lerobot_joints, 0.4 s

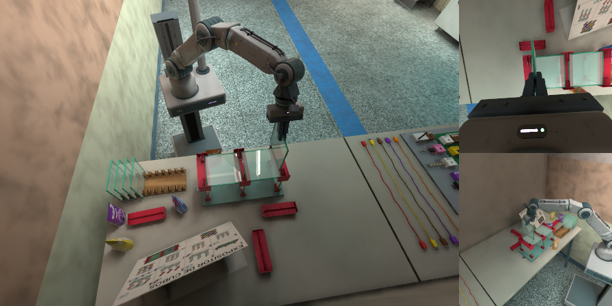R joints -28 41 -6 52 -9 70 38, 710 245 1225, 36 -8 -93, -21 -98 1, 4. Torso joints 594. Base. Camera 1059 -78 1825, -50 17 -85, 35 94 -1
{"j1.pos": -27.8, "j2.pos": 40.6, "j3.pos": -6.5, "j4.pos": 51.8, "j5.pos": -9.1, "j6.pos": 70.2, "j7.pos": 37.6, "grip.pos": 3, "t1.pos": 594.3, "forward.pos": 0.0, "left.pos": 0.0, "turn_left.pos": 0.0}

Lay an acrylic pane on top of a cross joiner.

{"j1.pos": -29.6, "j2.pos": 45.2, "j3.pos": -6.5, "j4.pos": 48.6, "j5.pos": -9.4, "j6.pos": 69.1, "j7.pos": 40.0, "grip.pos": 0, "t1.pos": 594.3, "forward.pos": 0.1, "left.pos": 0.0, "turn_left.pos": 0.0}
